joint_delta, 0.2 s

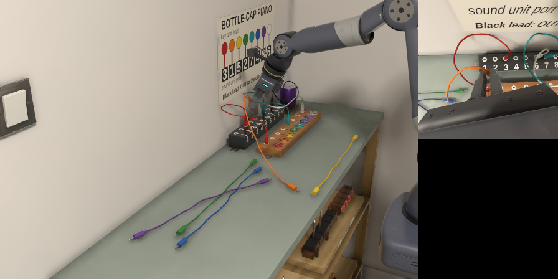R joints 10 27 80 2 43 -24, 617 -90 974, 50 -6 -86, 19 -97 18, 10. Torso joints 398. Base. Camera 30 1211 1467, 46 -80 -40, -87 -49 -2

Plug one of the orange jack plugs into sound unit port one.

R502535499547421534490 B500500500
